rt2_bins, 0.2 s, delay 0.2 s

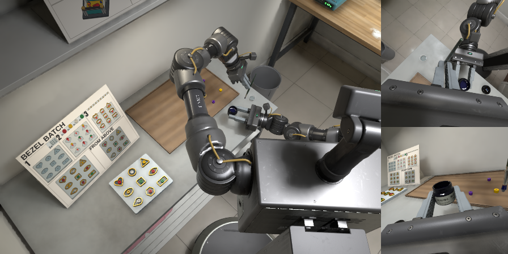R 540 139 88, 26 97 0, 97 -26 0, 42. L 615 87 192, -15 -58 -80, -97 25 1, 5. Base. Camera -264 350 1267, 52 -2 -86, 4 -100 4

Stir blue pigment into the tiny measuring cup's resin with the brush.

0 128 128 128 128 128 128 179 142 118 109 122 128 151 255 128 128 128
